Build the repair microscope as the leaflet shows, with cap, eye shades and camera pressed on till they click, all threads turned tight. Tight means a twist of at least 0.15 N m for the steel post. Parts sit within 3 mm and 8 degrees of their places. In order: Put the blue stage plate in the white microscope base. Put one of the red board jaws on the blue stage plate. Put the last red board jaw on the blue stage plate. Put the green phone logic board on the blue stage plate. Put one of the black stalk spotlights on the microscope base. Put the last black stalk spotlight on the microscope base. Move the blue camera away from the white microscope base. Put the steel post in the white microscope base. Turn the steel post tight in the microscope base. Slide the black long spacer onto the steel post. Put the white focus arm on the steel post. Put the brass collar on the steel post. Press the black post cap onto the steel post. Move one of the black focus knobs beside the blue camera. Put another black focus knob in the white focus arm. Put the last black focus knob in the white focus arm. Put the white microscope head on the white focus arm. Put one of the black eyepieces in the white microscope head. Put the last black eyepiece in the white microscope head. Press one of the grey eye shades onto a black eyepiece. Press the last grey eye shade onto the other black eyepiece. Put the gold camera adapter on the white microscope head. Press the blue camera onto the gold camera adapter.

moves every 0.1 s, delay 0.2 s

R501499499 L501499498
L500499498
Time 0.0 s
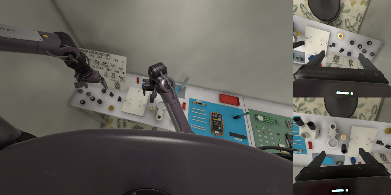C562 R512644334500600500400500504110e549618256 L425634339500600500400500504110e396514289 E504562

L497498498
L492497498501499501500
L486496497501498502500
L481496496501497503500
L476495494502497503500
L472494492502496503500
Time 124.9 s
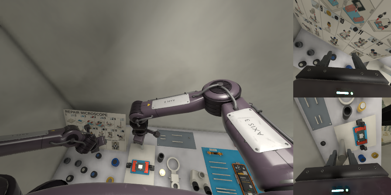C548 R494661313501600500507500400033e557554308 L427670310487594532593500536066e377560262 E505548

R501499499500446500500e488482500
R501499499500446500500
R501499499501446500500
R501499499501446500500e493490499
R501499499500446500500e498497500
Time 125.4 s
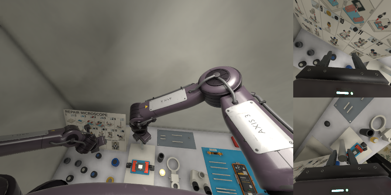C548 R494661314501600502584500445033e551545307 L427670310487594532593500536066e377561262 E505548

R501500499500446500500e498497500
R501499499500446500500e499498500
R501499499500446500500e501500500
R501500498500446500500e501501501
R500499498500446500500e499502500
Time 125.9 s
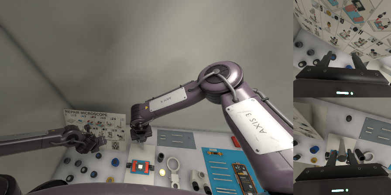C548 R494661314499600502590500544033e551542307 L427670310487594532593500536066e377560262 E505548

R500499499500446500500e501502501
R501500499500446500500e498499500
R501500499500446500500e497498500
R501499498500446500500e499501500
R501499498500446500500e499502500
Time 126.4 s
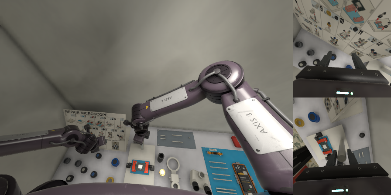C548 R493661314499600500509500600033e551542307 L427670310487594532593500536066e377561262 E505548

R501499498500446500500e498501500
R501499499500446500500e497500500
R502499499500446500500
R502500499500450500500
R501499499500469500500
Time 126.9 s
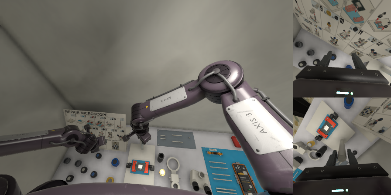C548 R494661313499600499414500551033e549541307 L427670310487594532593500536066e376561262 E505548

R500499499500489500500
hold
hold
R502499499500501500495
hold
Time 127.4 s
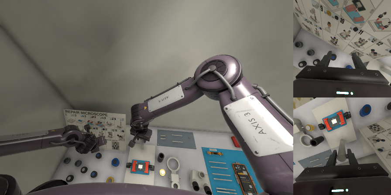C548 R494661313500600499406500534033e547538306 L427670310487594532593500536066e377561262 E505548

hold
hold
hold
R501500498501500500495
hold
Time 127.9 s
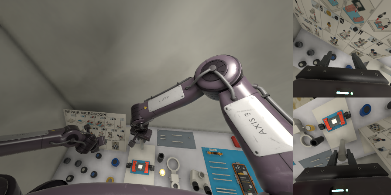C548 R494661313500600498406500535028e547538306 L427670310487594532593500536066e377561262 E505548

R501500498500500500495
hold
hold
R501500498500503500500
R500500498500523501500
R500500498500545501500
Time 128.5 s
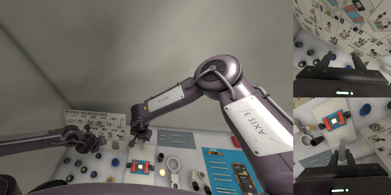C548 R494661313500600499406500535024e547538306 L427670310487594532593500536066e377561262 E505548

R500500499500555501500
R500500499500557501500
R500500499500557501500
R500500499500557501500
R500500499500557501500
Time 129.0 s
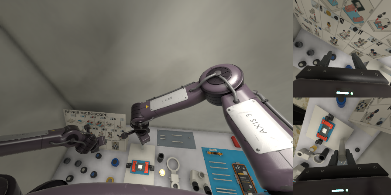C548 R494661313499600500477500597024e554548308 L427670310487594532593500536066e376560262 E505548

R500500500501556501500
R500500500501556501500
R500500500501556501500
R500500500501557501500
R500500500501557501500
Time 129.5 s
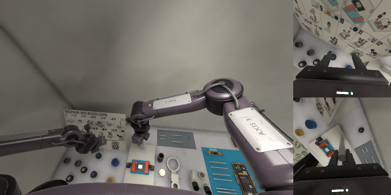C548 R494661313499600501575500566024e560559307 L427670310487594532593500536066e376560262 E505548

R501500500501556501500e502513497
R501500500501556500500e498503499
R501500500501557500500e497500500
R501500500501556500500e498500500
R501500500500556500500e497499500
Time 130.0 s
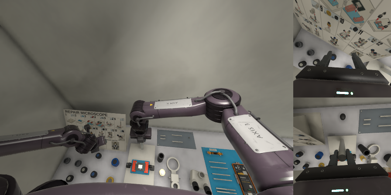C548 R494661313501600501594500466024e561564307 L427670310487594532593500536066e377561262 E505548

R502500500500557500500e497501500
R502500500501556500500e498500500
R502500500501556500500e499501499
R502500499501557500500e499500500
R502500499501557500500e499499500
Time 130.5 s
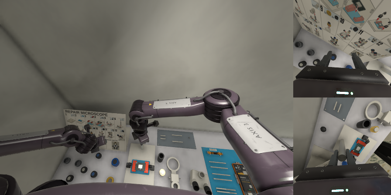C548 R494661313502600500526500403024e561565307 L427670310487594532593500536066e377561262 E505548

R502500499500556500500e498501500
R502500499500556500500e500502499
R501500499501556500500e501504499
R501500499500553500500
R501499499500533500500
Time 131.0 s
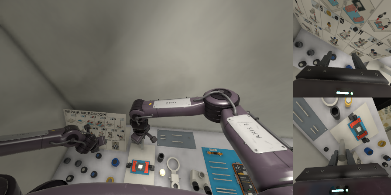C548 R494661313501600499427500431024e561565306 L427670310487594532593500536066e377561262 E505548

hold
R501499498500502500500
hold
hold
hold
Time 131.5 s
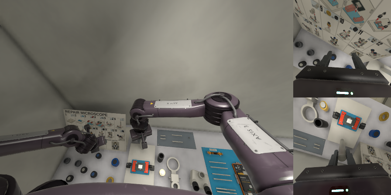C548 R494661313501600499406500465024e562568306 L427670310487594532593500536066e377560262 E505548

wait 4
R501499497500499500510
hold
R501499498500500500500
hold
hold
hold
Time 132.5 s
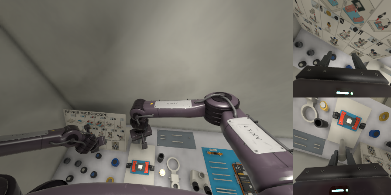C548 R494661313501600498406500465033e562568305 L427670310487594532593500536066e377560261 E505548

R501500499500487500500
R501500499500464500500e494487503
R501499499501449500500
R501499499500445500500
R501499499500444500500e492482503
